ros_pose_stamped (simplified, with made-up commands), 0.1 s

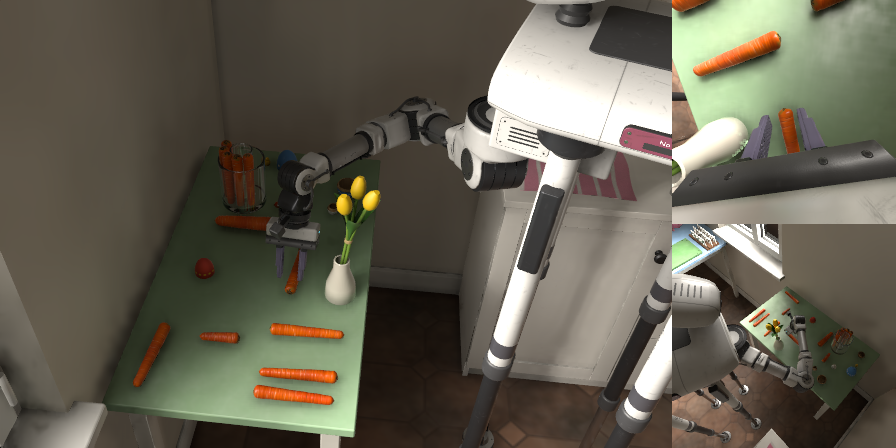R 601 157 62, -9 33 -94, 96 29 1, 36. Base. Camera 60 1077 1161, 32 -68 -67, -89 -45 3
pose: {position: {x: 0.6010, y: 0.1567, z: 0.0623}, orientation: {x: -0.587, y: -0.790, z: -0.107, w: 0.139}}
gripper: {position: 0.0363}
base: {forward: 0.0000, left: 0.0000, turn_left: 0.000}

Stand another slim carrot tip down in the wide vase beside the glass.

pose: {position: {x: 0.6000, y: 0.1611, z: 0.0473}, orientation: {x: -0.588, y: -0.790, z: -0.107, w: 0.139}}
